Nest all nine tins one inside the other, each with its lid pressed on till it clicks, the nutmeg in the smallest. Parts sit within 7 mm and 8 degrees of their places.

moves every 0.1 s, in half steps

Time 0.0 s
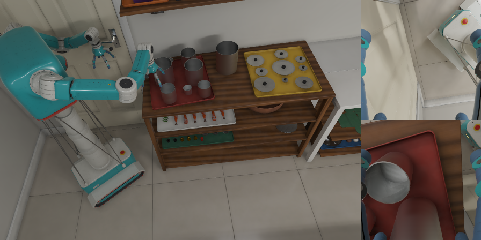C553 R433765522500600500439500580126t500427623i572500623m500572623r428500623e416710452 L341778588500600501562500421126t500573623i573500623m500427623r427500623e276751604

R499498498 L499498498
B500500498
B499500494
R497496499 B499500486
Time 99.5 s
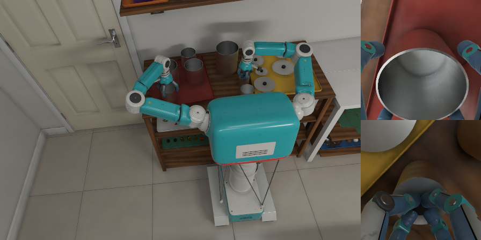C553 R569797549499600501400499495009t500490622i509500622m500512622r487500622e640752538 L449791527500600500404500527103t500558623i557500623m500442623r442500623e417742462

R501474497
R500442496
R502416486
R502408471e495446485
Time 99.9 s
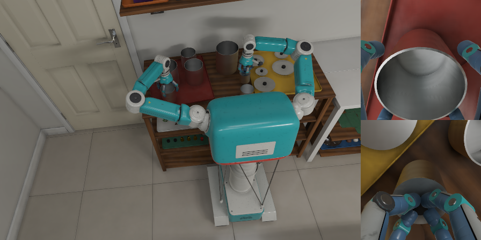C553 R570784547500600500400500495009t500490622i509500622m500512622r486500622e639747537 L449791527500600500404500527103t500558623i557500623m500442623r442500623e417743462

R501416451e501434478 L499498498
R503430430e507432472
R505452416e509448476
R505476407
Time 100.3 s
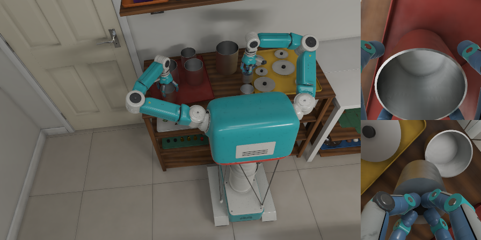C553 R570772534500600500400500495009t500490622i509500622m500512622r486500622e640734531 L449791527500600500404500527103t500558623i557500623m500442623r442500623e417743462

R505492412
R503500428
R503502454
hold
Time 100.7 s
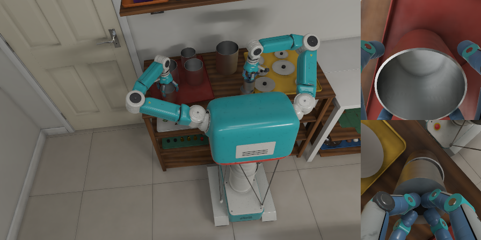C553 R570772518500600500400500495009t500491622i509500622m500512622r486500622e640731530 L449791527500600500404500527103t500558623i557500623m500442623r442500623e417743462

R500498496
hold
hold
R496522497504500505500 Lt500491499i491500500m500509500r509500500
R493550499509500509500 L499500498t500487499i487500500m500513500r512500500
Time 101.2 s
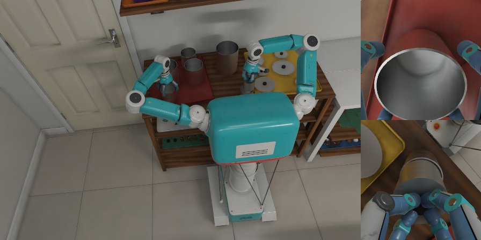C553 R570774518499600501400499495009t500491622i509500622m500512622r486500622e640732530 L449791527500600500404500527100t500557623i556500623m500443623r444500623e417743462

R495572503508500507500 Lt500488500r512500500
R496582502e501534515 Lt500494500i488500500m500512500r511500500
R496570502 L502498499t500480498i467500495m500532495r532500495
R498548501 L502496499t500466492i450500483m500550483r550500483
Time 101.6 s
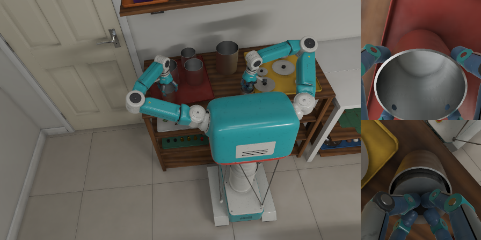C553 R569791519496600505400496495009t500491622i509500622m500512622r486500622e641739533 L449791527500600500404500527087t500550623i550500623m500450623r450500623e417743462

R500532500 L500484500t500463489i447500479m500552479r553500479
R501520497 L499464498i448500479
R501508497 L501432497t500464490m500552480
L502408499
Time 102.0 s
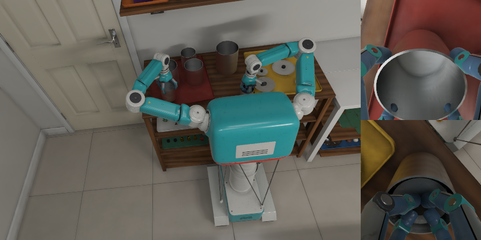C553 R569796519496600505400496495009t500491622i509500622m500512622r486500623e640742535 L449783527500600500404500527085t500549623i549500623m500451623r451500623e417742463

L502410499
L500426500
L499456498
hold
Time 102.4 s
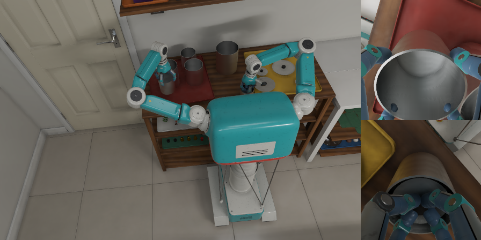C553 R569796519496600505400496495009t500491622i509500622m500512622r486500623e641742535 L449768527500600500404500527085t500549623i549500623m500451623r451500623e419739466

hold
hold
hold
Rt500523484i468500473m500465472r535500472 L530500503e508488512
R499498498t500508495i487500493m500486493r514500493 L564504510
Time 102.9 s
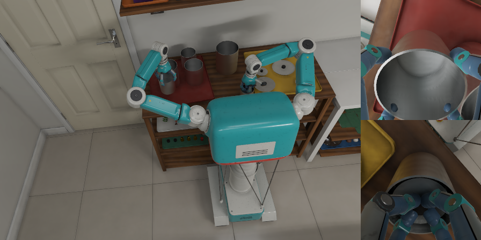C553 R568796519496600505400496495009t500491622i509500622m500512622r486500623e641742535 L450769527501600500404500527085t500549623i549500623m500451623r451500623e420738466

Rt500499500i501500500m500501500r499500500 L588504514
R501498497t500498500i502500500m500502500r498500500 L600506515
Rt500497499i503500499m500503499r498500499 L607506516500500500500
R502494499t500497499i504500499m500503499r497500499 L609508515e540470567
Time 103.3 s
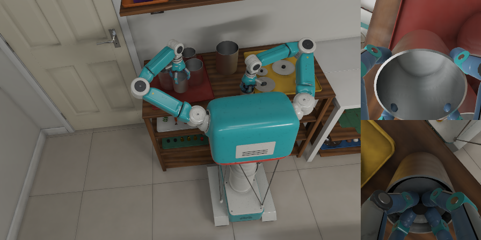C553 R568796519496600505400496495014t500488622i511500622m500515623r483500623e640742535 L472771530500600500404500527085t500548623i549500623m500451623r451500623e425733478

R504472505t500493501i509500501m500506500r495500500 L606508514e549468566
R509450515r496500500 L606506514
R527456543m500503500r498500500 L607508516500500500500
R543474568497500499500m500501500 L605510517
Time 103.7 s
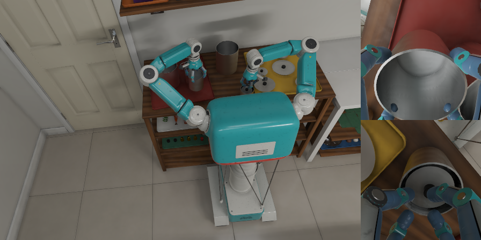C553 R571788524496600505400496495026t500481623i519500623m500520623r479500623e645739533 L496773534500600500404500527085t500548623i549500623m500451623r451500623e437727493

R552496582496500497500t500499500 L607514516e573482565
R553508584498500496500t500499500 L605516517e576482559
R552516582 L604518515e582488556
R552520582499500498500 L604518515e585494553
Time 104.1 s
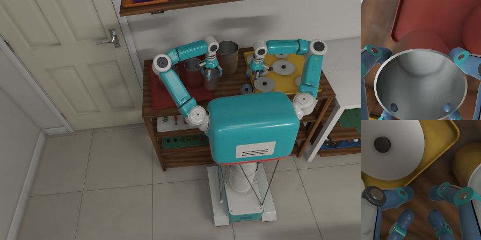C553 R582789540497600503400497495027t500480623i520500623m500520623r479500623e655745531 L516776537500600500404500527085t500548623i549500623m500451623r451500623e454724506

R552522582499500498500 L604520515e587500549
R552520582498500496500 L604520515e592504545
R551522580 L604522515e593508538
R548522579499500498500 L600524515e595512533
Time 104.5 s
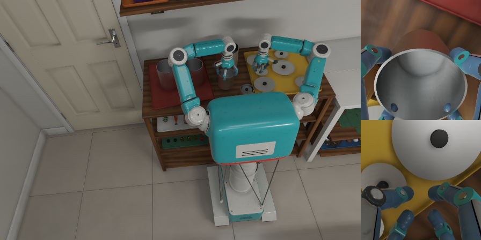C553 R595795560499600501400499495027t500480623i520500623m500520623r479500623e661750531 L542782541500600499404500527085t500548623i549500623m500451623r451500623e475724516

R540518567499500498500 L590530513e585518526
R530512550 L575536509e570522522
R516504524 L542536505
R505498506 L513528500
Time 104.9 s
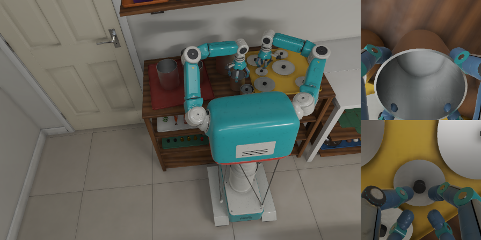C553 R602799571500600500400500495027t500480623i520500623m500520623r479500623e662753531 L558790543500600499404500527085t500548623i549500623m500451623r451500623e490728521

L499514498
L499502498
hold
hold
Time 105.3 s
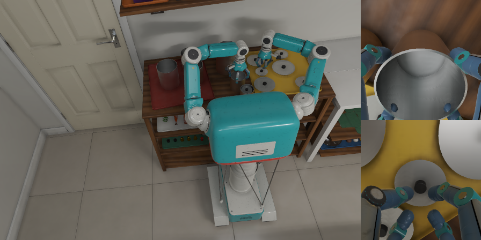C553 R602799571500600500400500495027t500480623i520500623m500520623r479500623e662753531 L558792543500600500404500527085t500549623i549500623m500451623r451500623e490729521

R500524500
R500548500
R500552500
R499540498
